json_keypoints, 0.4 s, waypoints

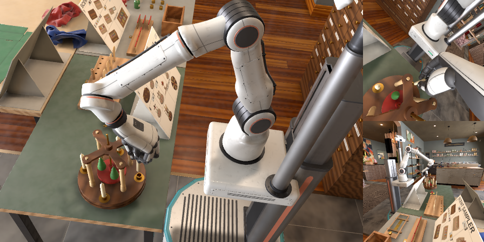R 427 137 169, 12 8 -99, -98 -17 -13, 1, tips 23 58 176, 31 83 176, 5 78 172, -14 57 94, -30 56 85. Base. Camera 286 770 1059, 1 -68 -74, -99 -10 9
{"arm": {"points": [413.0, 127.9, 288.2, 437.5, 138.7, 170.7, 416.9, 135.1, 168.0], "thumb": [22.7, 57.7, 175.6], "index": [30.9, 82.6, 175.8], "middle": [5.0, 77.7, 171.5], "ring": [-14.1, 57.1, 93.8], "little": [-30.4, 55.7, 84.8]}, "base": [0.0, 0.0, 0.000]}

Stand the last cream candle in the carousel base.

{"arm": {"points": [413.9, 128.5, 261.8, 436.7, 137.0, 143.9, 417.2, 133.6, 141.5], "thumb": [22.6, 66.4, 172.6], "index": [30.1, 78.8, 174.5], "middle": [5.5, 73.8, 169.6], "ring": [-14.2, 57.1, 93.8], "little": [-29.9, 55.6, 84.1]}, "base": [0.2, 0.0, 0.000]}
